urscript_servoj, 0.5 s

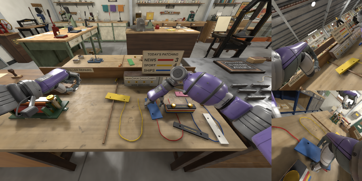R joints 85 38 -59 86 97 -79 -62, 502 -103 891, 1 0 -100, -19 98 0, 44, tips 15 6 120, 15 87 121, 6 44 75, -10 40 66. L joints 82 94 -65 131 19 -15 69, 499 259 1053, 56 -25 -79, -72 31 -62, 0, tips 18 -39 106, 20 -51 108, 6 -44 68, -10 -42 61. Torso joints 421. Base. Head 0 42. Camera 173 0 1310, 74 0 -67, 0 -100 0
servoj([1.4854, 0.6642, -1.0277, 1.5041, 1.6901, -1.3875, -1.0877]) # right
rq_move(138) # right
set_thumb([0.015, 0.006, 0.120]) # right
set_index([0.015, 0.087, 0.121]) # right
set_middle([0.006, 0.044, 0.075]) # right
set_ring([-0.010, 0.040, 0.066]) # right
servoj([1.4258, 1.6382, -1.1376, 2.2873, 0.3244, -0.2689, 1.2125]) # left
rq_move(255) # left
set_thumb([0.018, -0.039, 0.106]) # left
set_index([0.020, -0.051, 0.108]) # left
set_middle([0.006, -0.044, 0.068]) # left
set_ring([-0.010, -0.042, 0.061]) # left
set_torso([0.421])
set_base([0.000, 0.000, 0.0000])
set_head([-0.0015, 0.7316])

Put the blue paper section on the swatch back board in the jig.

servoj([1.4661, 0.6571, -1.0328, 1.4856, 1.6793, -1.3728, -1.1095]) # right
rq_move(164) # right
set_thumb([0.015, 0.013, 0.110]) # right
set_index([0.016, 0.080, 0.110]) # right
set_middle([0.006, 0.044, 0.074]) # right
servoj([1.4253, 1.6371, -1.1363, 2.2853, 0.3281, -0.2682, 1.2091]) # left
rq_move(174) # left
set_thumb([0.014, -0.013, 0.115]) # left
set_index([0.015, -0.082, 0.116]) # left
set_middle([0.006, -0.044, 0.074]) # left
set_ring([-0.010, -0.041, 0.065]) # left
